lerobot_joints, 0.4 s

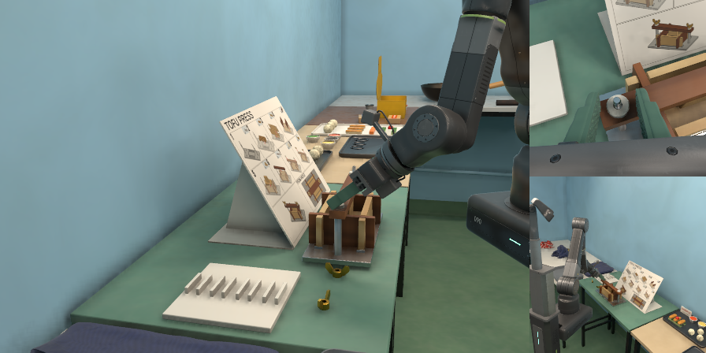R joints -17 40 124 -106 44 -20, 513 4 127, 56 -52 -64, -68 -74 0, 36. Torso joints 491. Base. Camera 826 928 438, -18 -95 -26, -98 19 -3
{"j1.pos": -17.0, "j2.pos": 39.7, "j3.pos": 124.4, "j4.pos": -106.5, "j5.pos": 43.7, "j6.pos": -20.4, "grip.pos": 33, "t1.pos": 490.7, "forward.pos": 0.0, "left.pos": 0.0, "turn_left.pos": 0.0}

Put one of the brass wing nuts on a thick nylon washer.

{"j1.pos": -22.9, "j2.pos": 37.2, "j3.pos": 123.6, "j4.pos": -94.1, "j5.pos": 38.7, "j6.pos": -29.0, "grip.pos": 33, "t1.pos": 490.6, "forward.pos": 0.0, "left.pos": 0.0, "turn_left.pos": 0.0}
